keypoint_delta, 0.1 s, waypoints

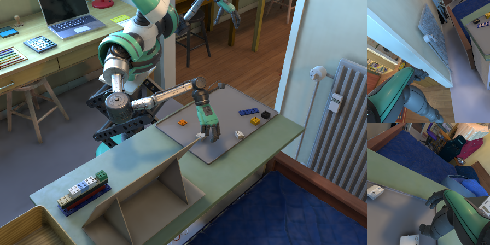R 123 1043 1178, -1 100 0, 43 1 -91, 47, tips 14 16 124, 23 78 125, 6 77 125, -10 40 66, -21 39 60. L 245 904 1932, 0 100 0, -92 0 38, 96, tips 15 12 123, 21 -106 124, 4 -106 125, -13 -107 122, -28 -104 102. Base. Camera 1115, 1 64 77, 100 -1 0

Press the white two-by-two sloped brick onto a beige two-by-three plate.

R584506547500501505503500496t500500500i500501500m499501500r500499499l500500500 L500499500 B500500500
